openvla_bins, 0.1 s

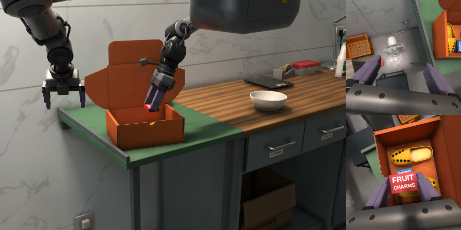R -78 -39 1496, -40 90 15, -34 -30 89, 58. L -339 -37 1293, -10 69 72, 98 -4 18, 94. Base. Camera 587, 1 -95 -32

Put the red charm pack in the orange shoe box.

125 129 127 129 127 128 135 128 128 128 128 128 128 255 128 128 128
